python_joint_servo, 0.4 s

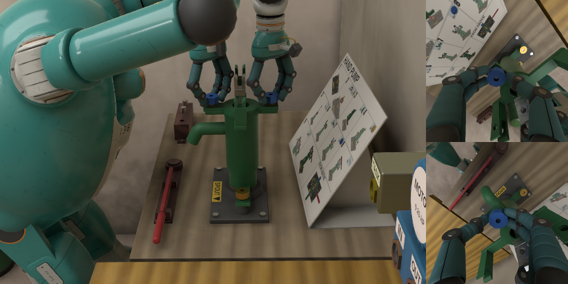R joints 125 48 -77 122 109 -84 51, 338 -20 253, 1 0 -100, 65 76 1, 26, tips 0 -21 145, 12 20 146, -12 23 147. L joints 120 37 -75 90 -78 92 -61, 469 -19 254, 0 0 -100, -77 -64 -1, 27, tips 0 23 146, 12 -21 146, -12 -21 147. Torso joints 426. Base. Camera 437 -1281 757, -7 90 -44, 100 6 -4
right.servo_j([2.180, 0.843, -1.350, 2.134, 1.898, -1.463, 0.892])
right.gripper.move(0.026)
right.move_thumb(0.000, -0.021, 0.145)
right.move_index(0.012, 0.020, 0.146)
right.move_middle(-0.012, 0.023, 0.147)
left.servo_j([2.088, 0.651, -1.311, 1.572, -1.353, 1.612, -1.065])
left.gripper.move(0.027)
left.move_thumb(0.000, 0.023, 0.146)
left.move_index(0.012, -0.021, 0.146)
left.move_middle(-0.012, -0.021, 0.147)
torso.move(0.426)
base.move(0.000, 0.000, 0.000)

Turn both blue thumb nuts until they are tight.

right.servo_j([2.122, 0.835, -1.295, 2.131, 1.873, -1.507, 0.378])
right.gripper.move(0.033)
right.move_thumb(0.000, -0.025, 0.145)
right.move_index(0.012, 0.025, 0.146)
right.move_middle(-0.012, 0.026, 0.147)
left.servo_j([2.104, 0.652, -1.343, 1.564, -1.334, 1.590, -0.554])
left.gripper.move(0.035)
left.move_thumb(0.000, 0.026, 0.146)
left.move_index(0.012, -0.025, 0.146)
left.move_middle(-0.012, -0.026, 0.147)
torso.move(0.427)
